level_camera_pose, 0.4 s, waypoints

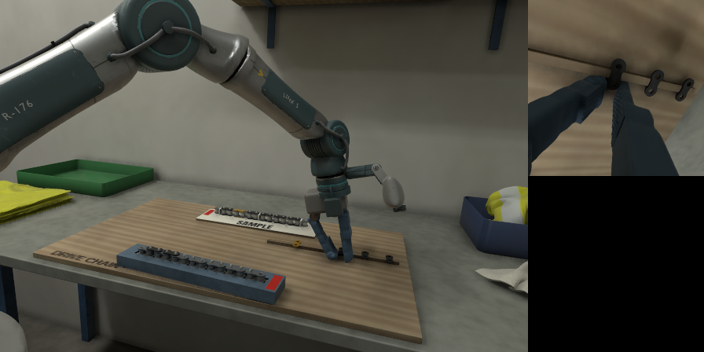R 186 321 699, 24 97 -7, 93 -25 -28, 13. Base. Camera 345, 1 22 98, 100 -5 0
R546580425524597493593475472013 B500500500

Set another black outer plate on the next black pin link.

R540568423524597496596475484010
